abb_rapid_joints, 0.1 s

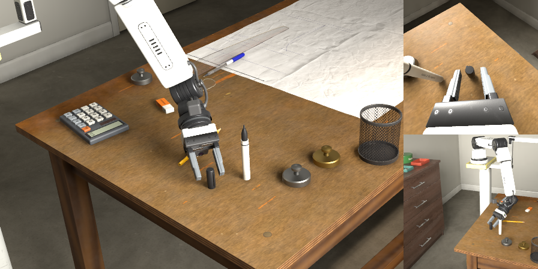R joints -44 78 79 -89 53 -29, 592 254 32, 72 -42 -56, -50 -86 0, 36. Camera 1405 -488 777, -64 57 -51, 70 71 -8
MoveAbsJ [-43.9,77.7,78.5,-88.9,53.1,-29.1], vmax, fine, tool0;
g_MoveTo 36.4;

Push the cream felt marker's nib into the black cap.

MoveAbsJ [-43.7,77.8,78.2,-89.1,53.0,-29.1], vmax, fine, tool0;
